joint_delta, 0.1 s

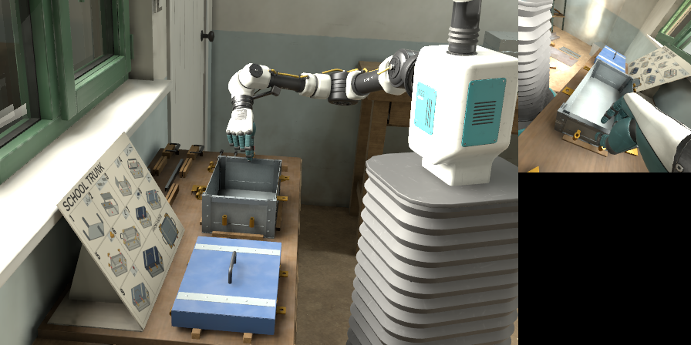R joints 12 67 97 107 -87 -53, 392 -405 139, -14 13 -98, 41 91 6, 9, tips 15 30 124, 16 64 125, 7 43 66, -9 38 62, -21 39 55. Torso joints 311. Base. Camera 826 1182 765, -26 -89 -38, -96 26 4

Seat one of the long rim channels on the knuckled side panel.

R509519508520498512499t500500500i500500500m499500507r500501504l500500503 B500500500
